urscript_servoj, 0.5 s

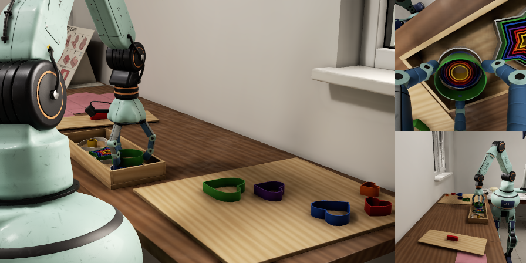R joints 50 29 117 12 31 0, 267 -333 899, 0 2 -100, 51 -86 -1, 76, tips 0 -46 146, 40 23 146, -40 23 147. Torso joints 291. Base. Camera -955 249 1325, 81 -53 -26, -54 -84 0
servoj([0.8705, 0.5012, 2.0371, 0.2008, 0.5449, -0.0032])
rq_move(119)
set_thumb([0.000, -0.046, 0.146])
set_index([0.040, 0.023, 0.146])
set_middle([-0.040, 0.023, 0.147])
set_torso([0.291])
set_base([0.000, 0.000, 0.0000])

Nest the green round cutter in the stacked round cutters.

servoj([0.8656, 0.5267, 2.0428, 0.2009, 0.5105, 0.0049])
rq_move(145)
set_thumb([0.000, -0.041, 0.146])
set_index([0.033, 0.019, 0.146])
set_middle([-0.033, 0.019, 0.146])
